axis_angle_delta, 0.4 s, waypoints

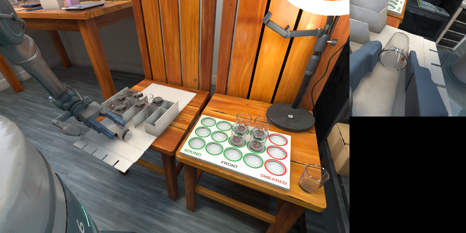R 232 414 449, 51 -78 -37, -84 -55 0, 48. Base. Camera 249 -139 901, 31 72 -62, 90 -44 -7

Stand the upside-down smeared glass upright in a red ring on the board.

position: 0.4 -0.4 7.0; rotation: -0.27 0.82 -0.50 1.7; gripper: 4.2
base: 0.0 0.0 0.0
